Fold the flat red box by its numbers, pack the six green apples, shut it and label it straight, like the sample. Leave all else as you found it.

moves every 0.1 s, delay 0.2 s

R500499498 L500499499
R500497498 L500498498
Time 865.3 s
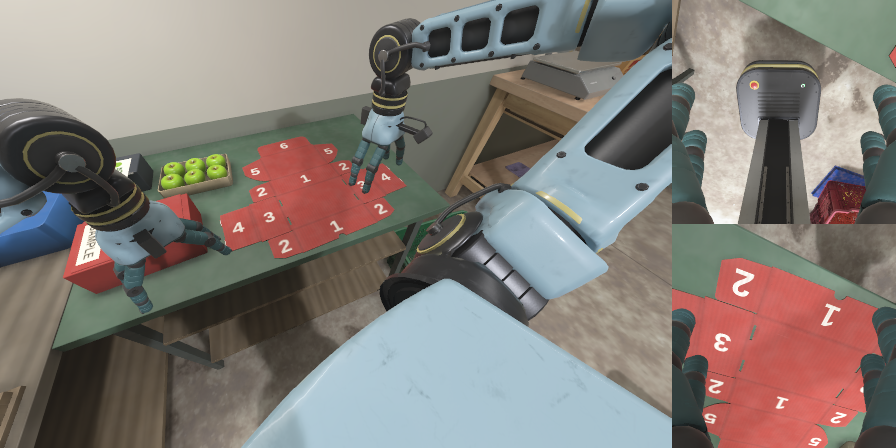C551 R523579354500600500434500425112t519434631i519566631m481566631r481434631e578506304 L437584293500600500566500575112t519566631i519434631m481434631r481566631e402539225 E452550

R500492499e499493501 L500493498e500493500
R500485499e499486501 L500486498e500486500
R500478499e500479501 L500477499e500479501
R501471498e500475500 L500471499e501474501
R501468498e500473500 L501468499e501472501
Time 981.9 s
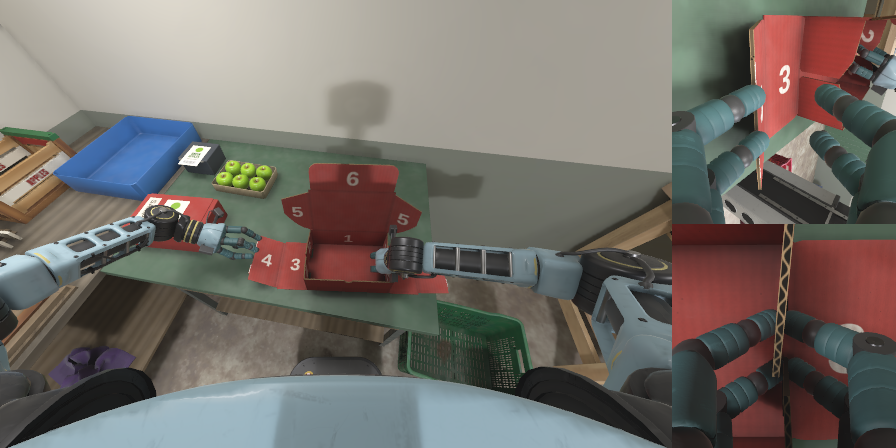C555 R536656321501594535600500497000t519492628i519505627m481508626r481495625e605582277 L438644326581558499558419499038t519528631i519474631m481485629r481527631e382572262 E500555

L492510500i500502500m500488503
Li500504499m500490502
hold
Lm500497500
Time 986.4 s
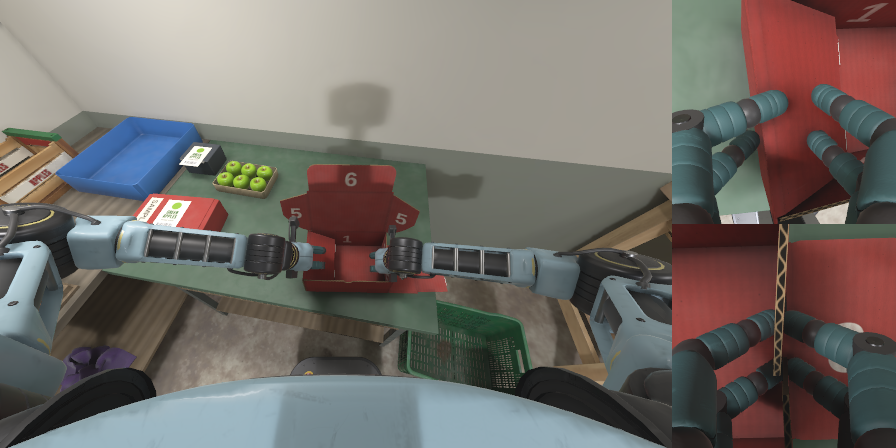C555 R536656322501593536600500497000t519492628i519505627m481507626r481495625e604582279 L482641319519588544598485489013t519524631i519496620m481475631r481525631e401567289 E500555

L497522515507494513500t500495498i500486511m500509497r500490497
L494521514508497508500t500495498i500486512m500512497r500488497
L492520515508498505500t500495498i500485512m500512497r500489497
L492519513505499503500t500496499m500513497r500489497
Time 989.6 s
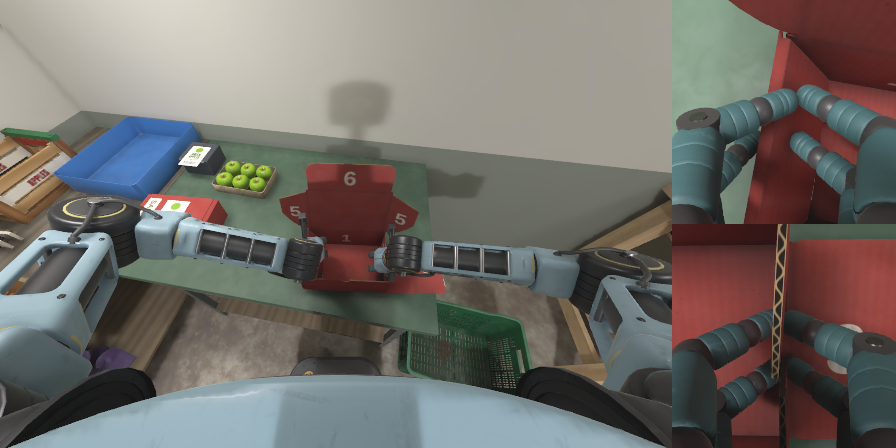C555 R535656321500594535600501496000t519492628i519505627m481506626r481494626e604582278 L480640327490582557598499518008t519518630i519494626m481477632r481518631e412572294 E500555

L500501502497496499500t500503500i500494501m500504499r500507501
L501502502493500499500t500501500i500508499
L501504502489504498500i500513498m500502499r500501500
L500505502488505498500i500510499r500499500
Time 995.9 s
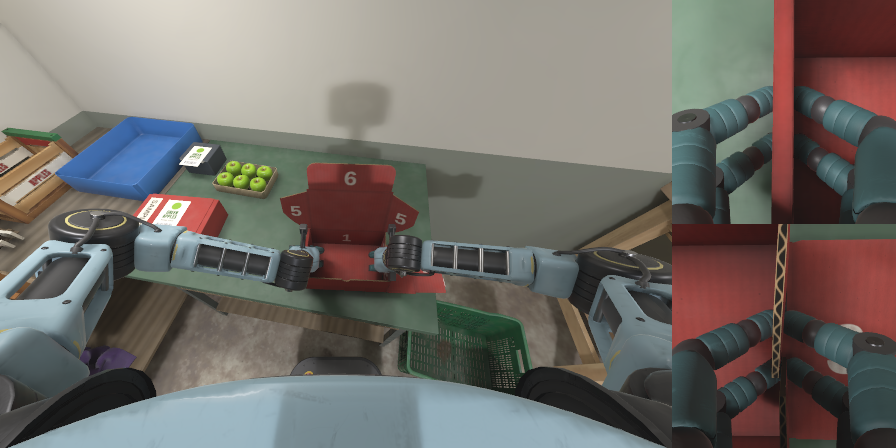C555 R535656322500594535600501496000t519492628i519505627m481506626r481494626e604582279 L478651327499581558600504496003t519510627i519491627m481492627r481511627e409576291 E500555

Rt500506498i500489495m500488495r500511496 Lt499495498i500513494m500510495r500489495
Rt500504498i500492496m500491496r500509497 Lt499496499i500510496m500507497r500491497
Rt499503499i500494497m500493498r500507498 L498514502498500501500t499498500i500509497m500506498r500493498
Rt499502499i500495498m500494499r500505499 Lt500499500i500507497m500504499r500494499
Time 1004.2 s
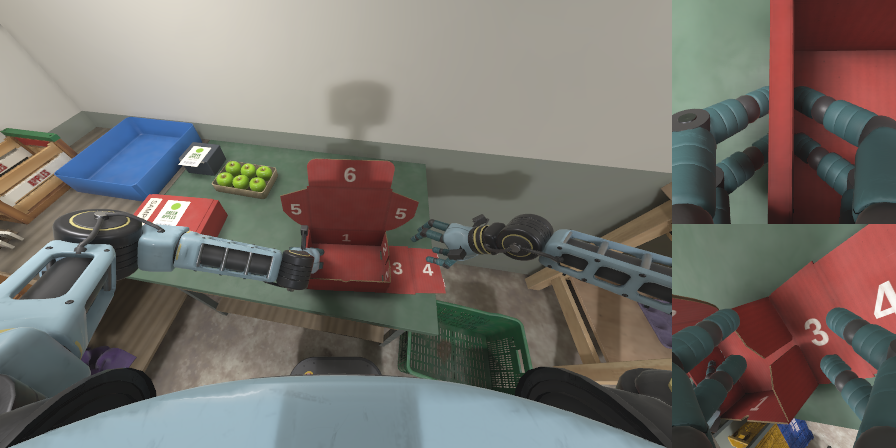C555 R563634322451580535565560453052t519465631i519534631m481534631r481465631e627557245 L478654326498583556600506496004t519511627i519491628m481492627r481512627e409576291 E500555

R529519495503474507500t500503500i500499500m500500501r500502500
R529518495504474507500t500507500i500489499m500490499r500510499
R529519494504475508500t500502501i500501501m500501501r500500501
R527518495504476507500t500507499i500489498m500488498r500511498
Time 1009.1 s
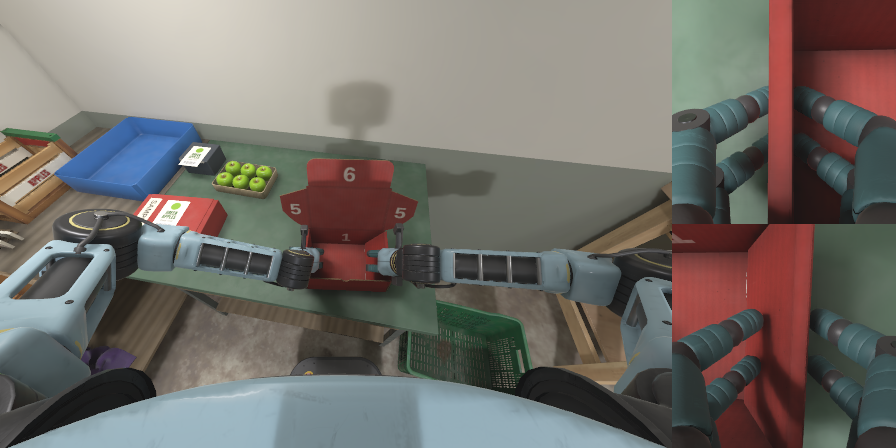C555 R532647319494588547600507499027t519480630i519523630m481523630r481477630e606578278 L478653326498583556600506496004t519511627i519491628m481492627r481512628e410576291 E500555

R504508511510501492500i500492498m500492498r500507499e487493517
R504505508t500506499i500490498m500489498r500510498e490487517
R503503505504500497500r500509498e494489512 Le503501501
hold
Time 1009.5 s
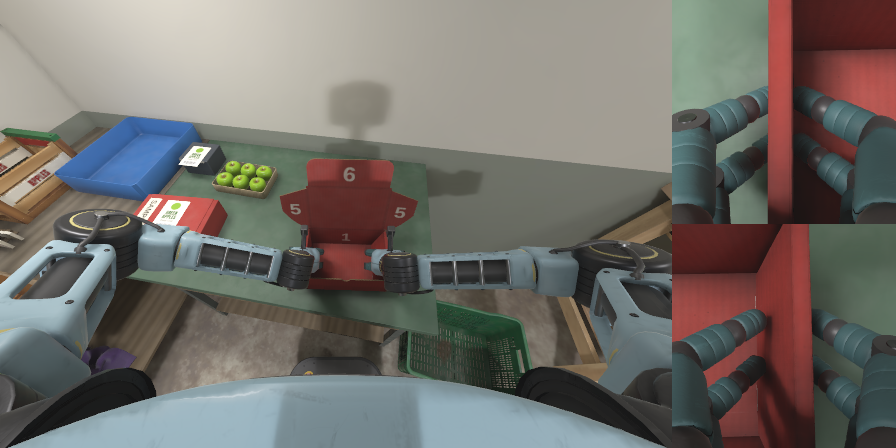C555 R533649323505582557600497496020t519482629i519519629m481519629r481480629e601578283 L478653326497583556600506496004t519510627i519491628m481492627r481512628e410576291 E500555

Rt500494503i500503502m500504502r500499502
Rt500492503i500504502
Rt500492502i500505502m500505502r500499502
R502503502t500502499i500497499m500497499r500503499
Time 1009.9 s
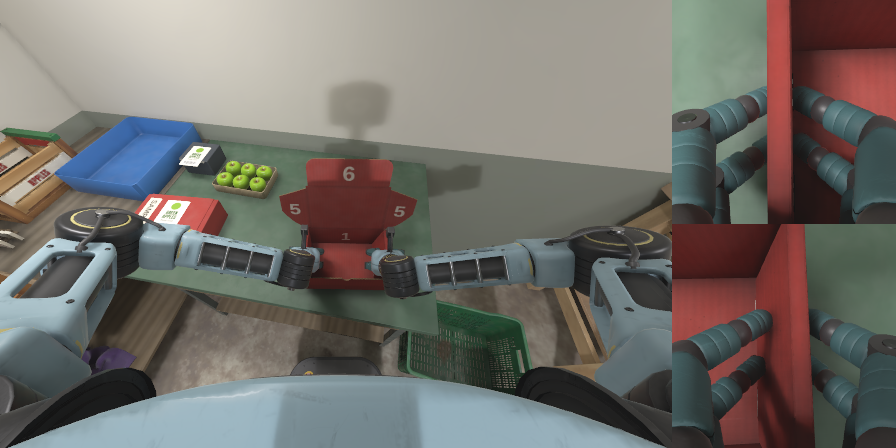C555 R534649323506580559600496496019t519483630i519519630m481519630r481479630e601576285 L478653326497583556600506497004t519510627i519491628m481492627r481512628e410576292 E500555

R502503502t500511497i500487496m500487496r500512496
R503504503500499499500t500518494i500477491m500477491r500523491
R503505504t500522490i500469483m500469483r500534483
R503505504t500522488i500464478m500465478r500539478
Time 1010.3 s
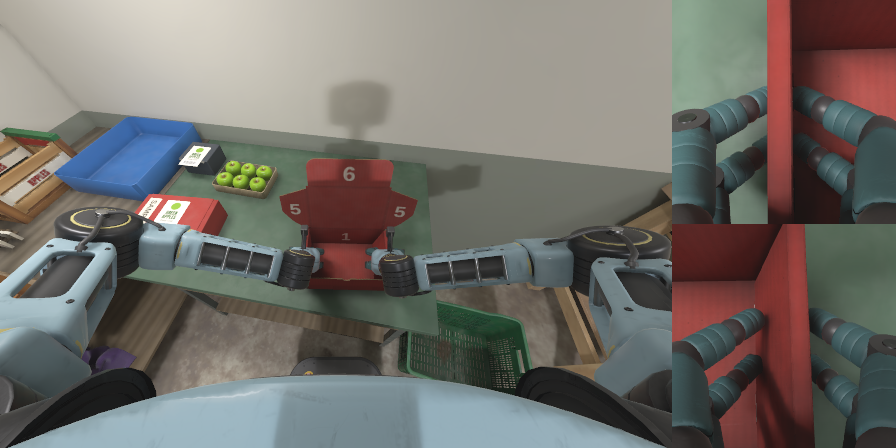C555 R534649324506580559600495495016t519484630i519517630m481517630r481478631e601576284 L478653326497583556600506497004t519510627i519491628m481492627r481512628e410576291 E500555

Ri500465478m500466479
Rt500518491i500467479r500532482
Ri500471482m500472483r500520489
R499503502
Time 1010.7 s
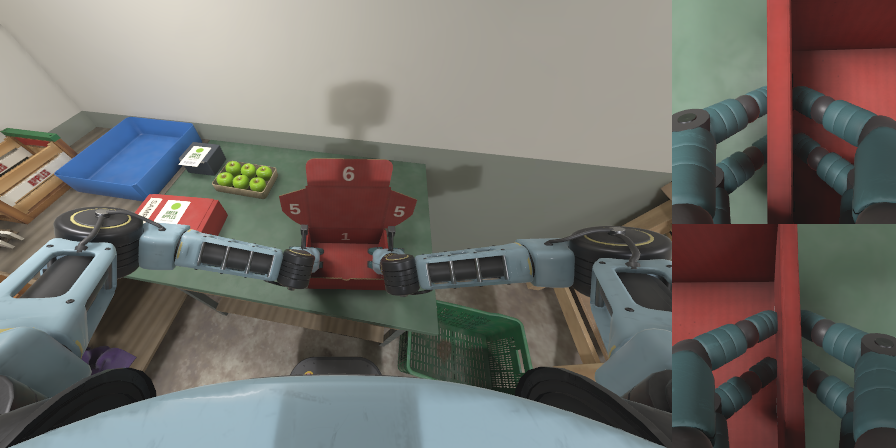C555 R535650325506580559600495496003t519492627i519511628m481510627r481491626e601576284 L477653326497583556600506497004t519510627i519490628m481492627r481511628e410576292 E500555

hold
hold
hold
hold
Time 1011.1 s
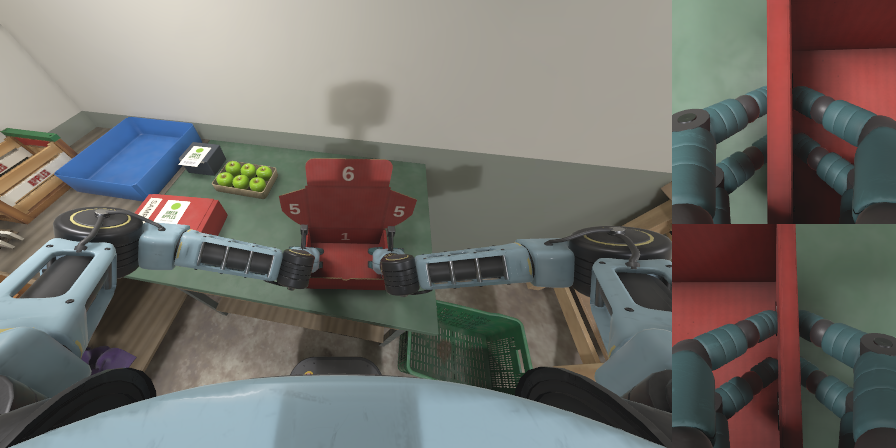C555 R535650325507580559600494496003t519491627i519510628m481510627r481491627e601576285 L478653326497583556600506497004t519510627i519490628m481492627r481511628e410576292 E500555

Re498498503
R499504502
hold
hold
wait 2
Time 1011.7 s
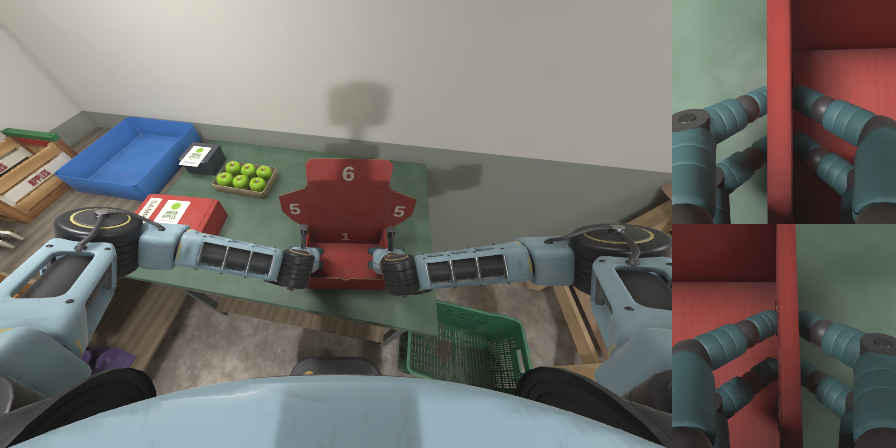C555 R535650325507580559600494496003t519491627i519510628m481510627r481491627e601575285 L478653326497583556600506497004t519510627i519490628m481492627r481511628e410576292 E500555

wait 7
R499506502
R499508502i500471481m500472482r500520490e497498504
R499511502e495497506
R499513502i500472482m500473483r500524485e494497507
R499514502e494500505
Re495501504
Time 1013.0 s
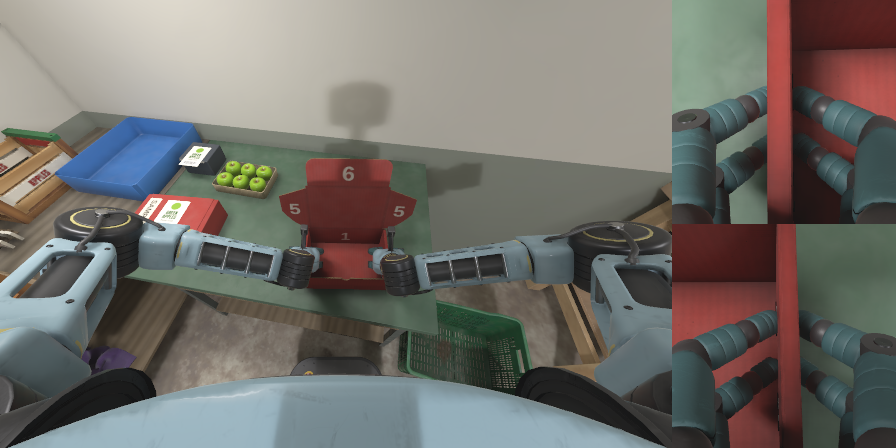C555 R535650325507580560600494496003t519491627i519510628m481510627r481491627e600574287 L478653327497583556600506497004t519510627i519490628m481492627r481511628e410576292 E500555

hold
hold
hold
R500514502t500513493i500475485m500476485r500521488
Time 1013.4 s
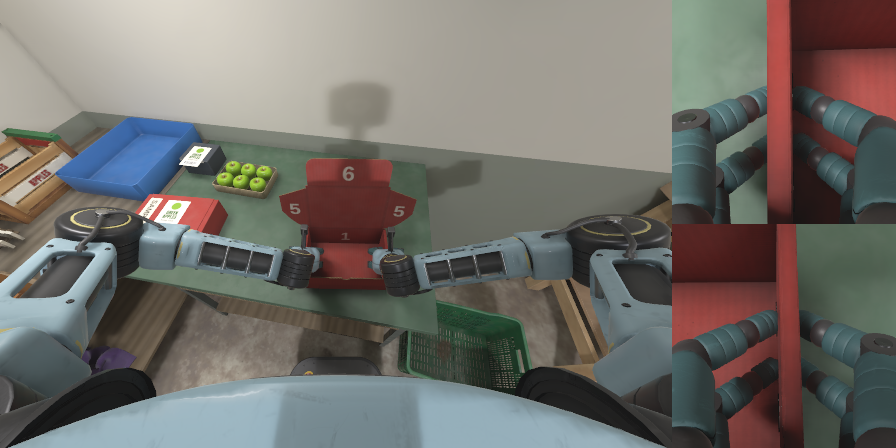C555 R535651326507580560600494496003t519492627i519510628m481510627r481491626e599573288 L478653327497583556600506497004t519510627i519490628m481492627r481511628e410576292 E500555

R500514502498499499500t500509496i500481490m500481490r500515493
Rt499506498i500485493m500485494r500511496
R500514502498500499500t499504499i500488495m500488496r500507497
Rt499502500i500490496m500491497r500505498
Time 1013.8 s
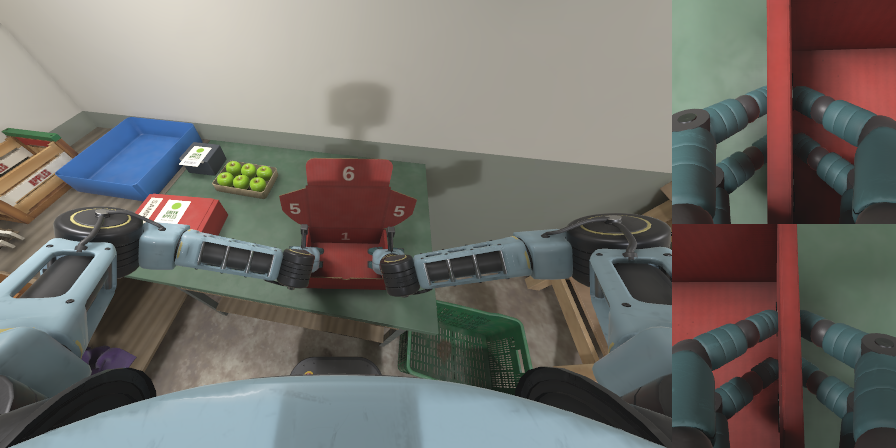C555 R535651326507580560600494497003t519491627i519511627m481510627r481491626e599573288 L478653327497583556600506497004t519510627i519490628m481492627r481512628e410576292 E500555

Rt500501500i500491497m500492497r500504499
Ri500492498m500493498r500503500
Rt500501500i500493498m500494498r500502500
Ri500494498
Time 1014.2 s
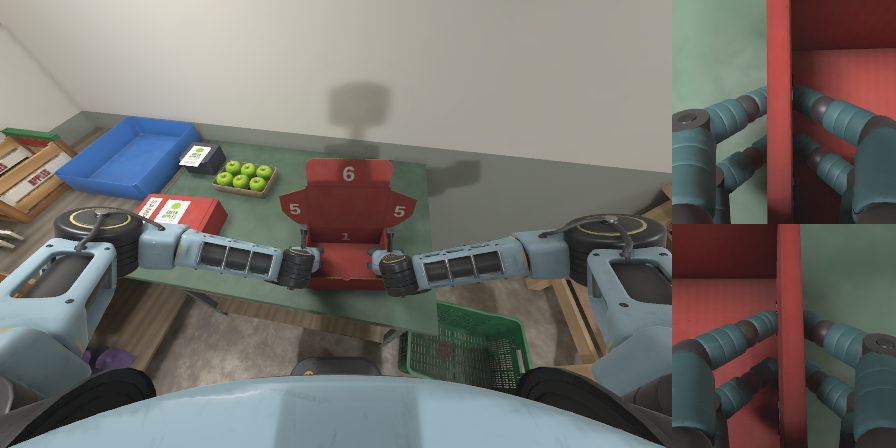C555 R535652325507580559600494496005t519490627i519512628m481511628r481490627e599573288 L478653326497583556600506497004t519510627i519490628m481492627r481512628e410576292 E500555

Rt500500501i500494498m500495498r500502499
hold
Ri500495499m500495499r500501500
L500501501500500500500
hold
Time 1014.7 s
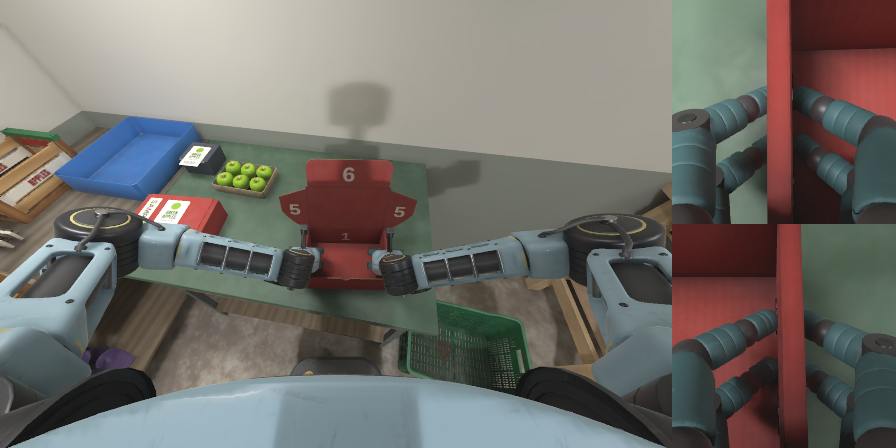C555 R535653325507581558600493496006t519490629i519512628m481511628r481489627e599573288 L478653326497583556600506497004t519510627i519490628m481492627r481512628e410576292 E500555

hold
hold
L500500500500500500500
hold
hold
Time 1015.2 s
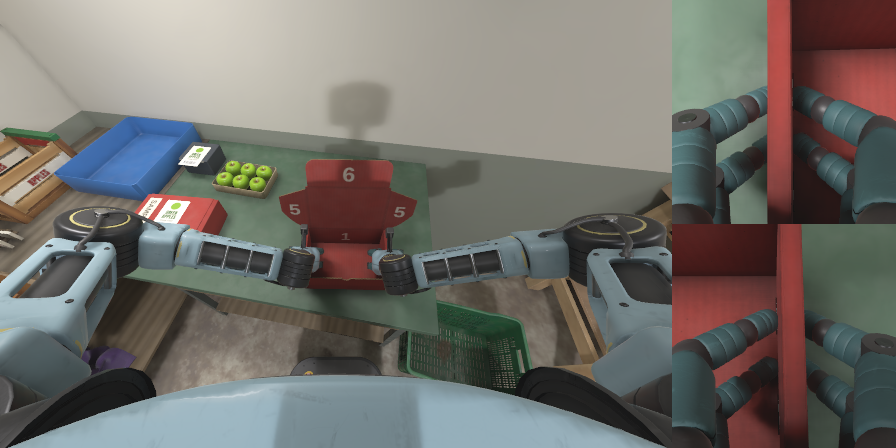C555 R535653325507581558600493497006t519490629i519512629m481511628r481489628e599573288 L478653326497583555600506497004t519510627i519491628m481492627r481512628e410575291 E500555

hold
R500505501 L500503500502501500500
L500505500503502500500
R500504501
Rm500496498 Lt500489495i500521488m500518490r500479489
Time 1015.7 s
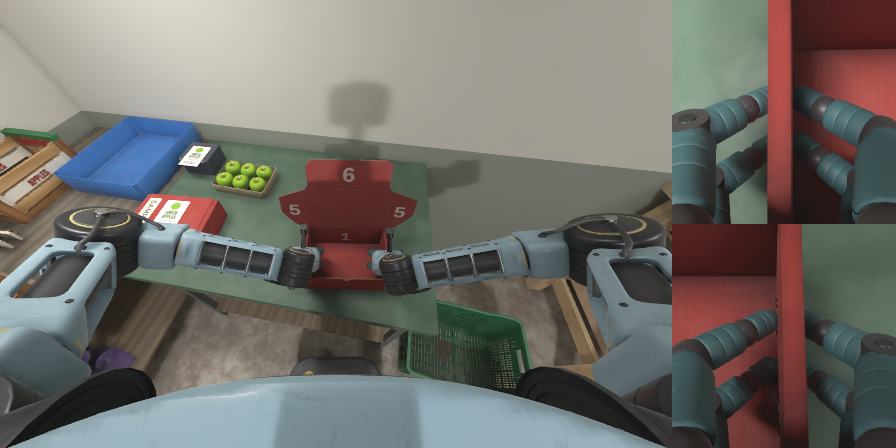C555 R535653325507581558600493497006t519490629i519512629m481511629r481489628e599573288 L478653326497583556600506497004t519510627i519491628m481492627r481512628e410576291 E500555

R500503501i500496499r500501500 Lt500491496i500518490m500515492r500482491
R500502500t500500499i500497499m500497499 L500503500t500494498i500513494m500511495r500487495
R500498499499500500500t500500499i500499500m500499500r500501500 L499497498499501500500t500498499i500505498m500504498r500496498
R500491497496500501500t500499500i500501500m500501500r500499500 L499487495494500499500t500501500i500499500m500499500r500501500
R500474492488500503500t500497501i500503500m500503500r500497500 L498468490485499498500t500502500i500498500m500498500r500502500
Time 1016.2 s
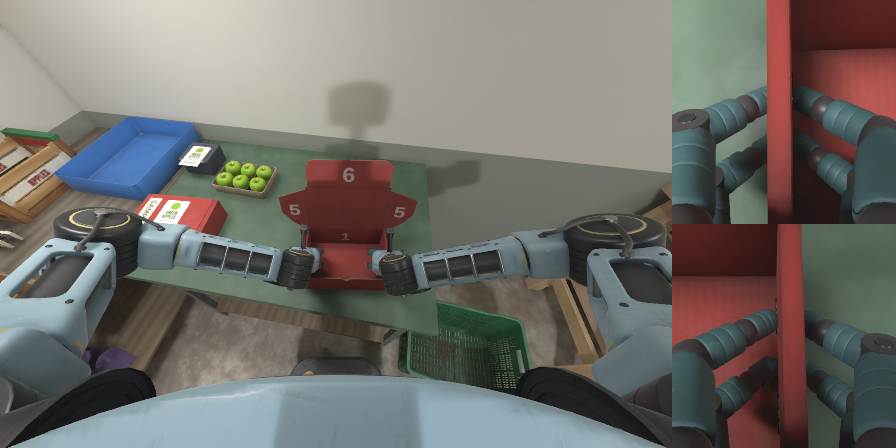C555 R535652325507581558600493497007t519489628i519512629m481512628r481489628e599573287 L478653326497583555600506496004t519511628i519490628m481492627r481512628e410575291 E500555

R500456485479501504500t500499501i500501500m500501500r500499500 L497449484477498496500t500500499i500500499m500500499r500500499
R502449481476502506500t500497500i500503500m500503500r500497500 L489439482475497496500t500501500i500498500m500499500r500501500
R505453482477504506500t500494500i500506500m500506500r500494500 L478438484477496496500t500505501i500493501m500493501r500505501
R510466486482506505500t500490501i500508501m500509501r500489501 L463445490483494496500t500510502i500490502m500487502r500509502
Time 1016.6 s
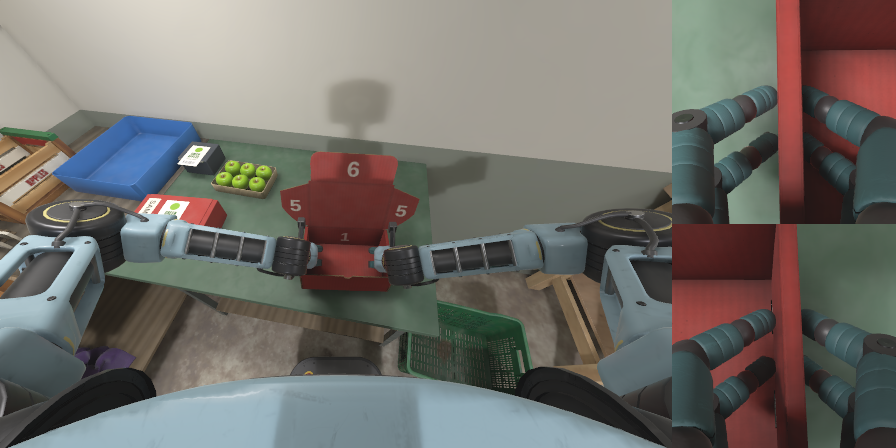C555 R535643321505589544600496497011t519487629i519514629m481513629r481486628e604565285 L477642321499592539600502497008t519513628i519489628m481490627r481514628e404567290 E500555

R516478491487508504500t500491501i500508501m500509502r500490501 L451452495489492497500t500511502i500489502m500487503r500511502
R521489495491510502500t500495501i500509502m500509502r500493501 L442456498493491498500t500509501i500490502m500489502r500510501
R526495497494511501500t500502500i500509502m500510502r500500499 L437457498495491498500t500504500i500491502m500491502r500506501
R530499497494512500500t500511500i500498500m500498500r500512500 L434457499496491497500t500498499i500502500m500502500r500497500
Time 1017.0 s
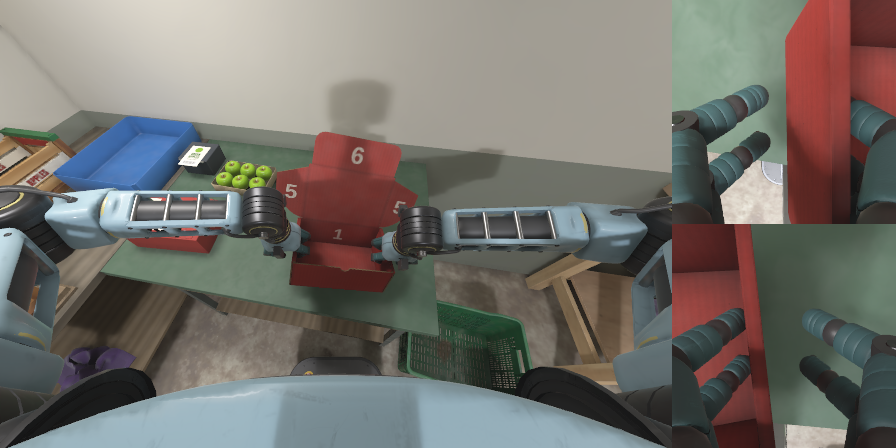C555 R537632316500596526600503491046t519459631i519522630m481522630r481460631e609559281 L466625318500598521600499505039t519534632i519479630m481479630r481532631e392558282 E500555

R500500499500500500500t500530502i500490498m500490498r500532501 L502501499500500500500t500480498i500518495m500518495r500475497
R500503500500499499500t500543506i500484496m500484496r500546504 L507505499500501498500t500464496i500531488m500531488r500457491
Rt500541505r500544503 Lt500461494i500532484m500532485r500452487
R503502500 L501502500501500496500i500521489m500521489
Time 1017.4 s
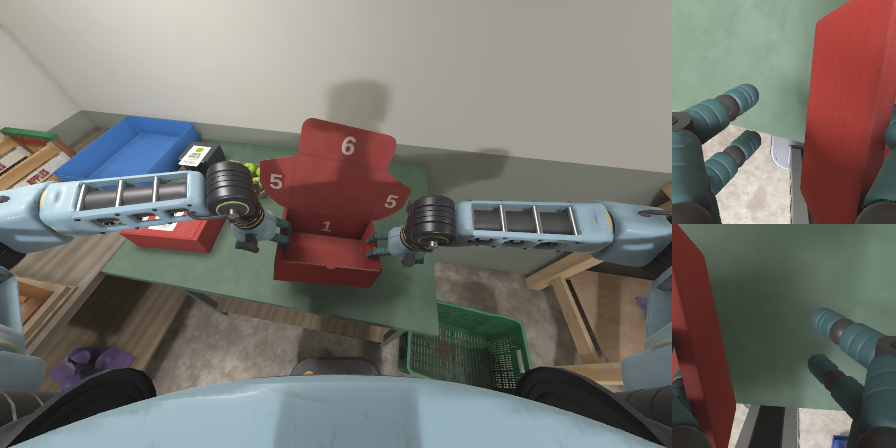C555 R538629316497597525599507488073t519431625i519521630m481521630r481433626e611559280 L458618317495598518600503509048t518547630i519483629m481483629r481542630e390555280 E500555

Ri500497499 Li500508496m500508496r500462487
Lt500478495i500497503m500498503r500468489
R509503499 L492500500t500481496i500493506m500493506r500471491
R508504500 L493502501t500483496i500492505m500492505r500474492
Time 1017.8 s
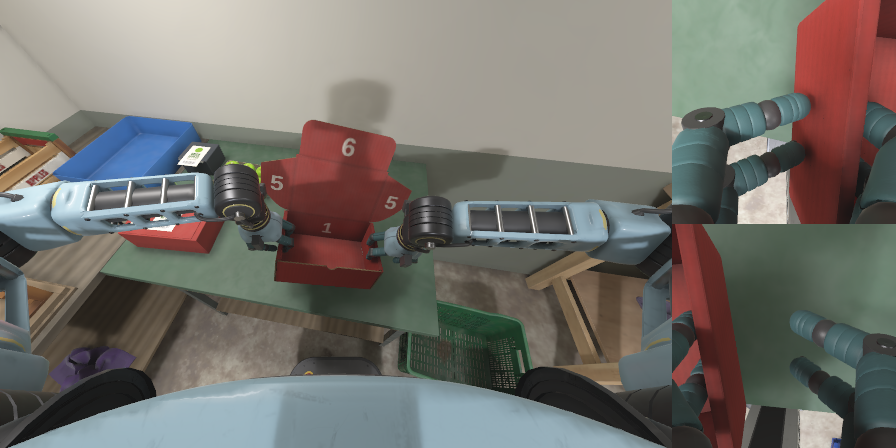C555 R535628316495597526599508490052t518443629i519511627m481511627r481444630e610559281 L461619317499598518600500507009t518533630i519508618m481507618r481529630e391556280 E500555

R507506500500503498500 L495505501501499500500t500485497i500493504m500493504r500477494
R507507500 L496509502502500500500m500495502r500478494
R507510499502504498500 L496514502503500501500i500498501m500498501r500476494
R508512499502504498500 L495518503504501501500t500483496i500502499m500502499r500474492
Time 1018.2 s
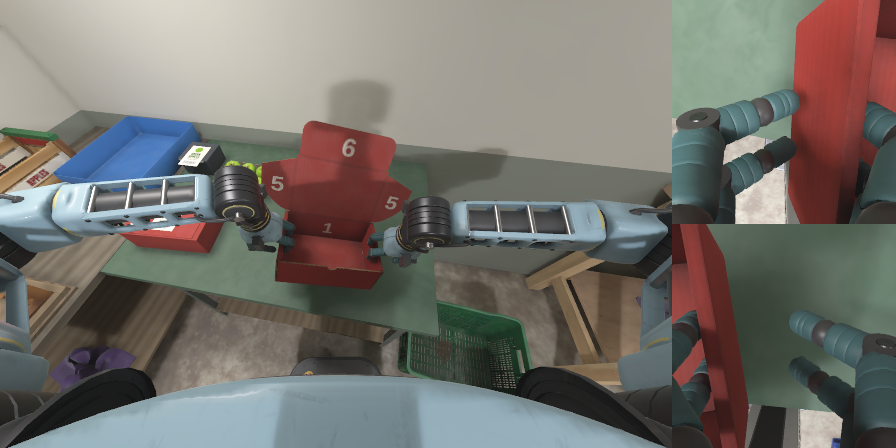C555 R535629316495596526599508489048t518447630i519511627m481511627r481449630e609560281 L461621317500598518600499507018t518534630i519500623m481500623r481530630e391557280 E500555

R509516499503505498500 L494523504504501500500t500481495i500505497m500505497r500471490
R510518499504505498500 L494527505505502500500
R510520499504505498500 L494529505505502500500t501482496i500502499m500502499r500473491
R510520499504505498500 L494531505506502501500t501485497i500498501m500498501r500476493
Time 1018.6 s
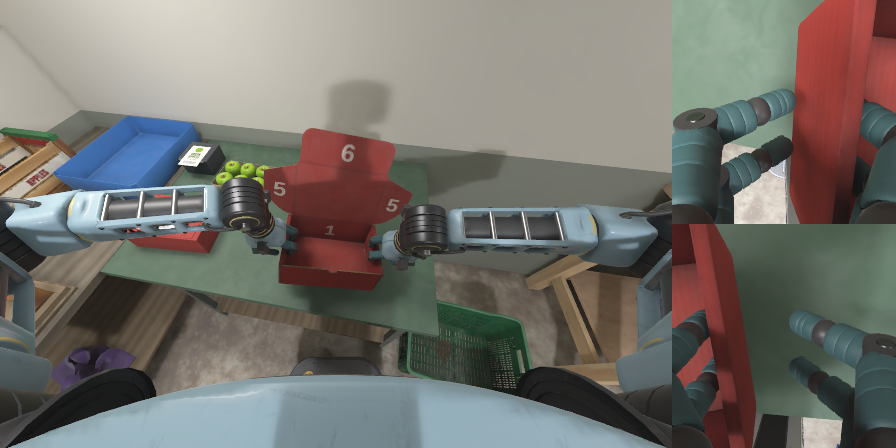C555 R535633316496596529599508487045t518450630i519511627m481511627r481453631e609562281 L462627319500598522600499505015t518533630i519501622m481501622r481529630e392560281 E500555

R510520499504505498500 L494531505506502501500t500487498i500494503m500494503r500479494
R510519498504505498500 L494530505506502501500t500490499i500492504m500492504r500482496
R510517498504504498500 L494527505505501501500i500493503m500493503r500483496
R509515498504504499500 L493524504505501501500t500488498i500498501m500498501r500480495
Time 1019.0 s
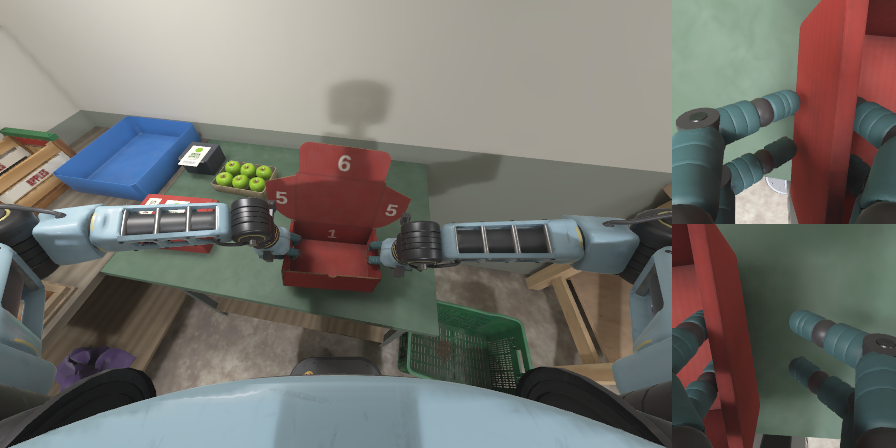C555 R535639316498594535598508484045t518450630i519511627m481511627r481454631e608565281 L463637321501596527600498501017t519532630i519500623m481499623r481529630e393565281 E500555

R509513499 L494519503t500480495i500508495m500508495r500469490
R509512500 L494515503t500477494i500512493m500512493r500465488e501504500
R510510501 L494511503e501501501
R511509501 L493509502t500475493i500509496m500509496r500464486
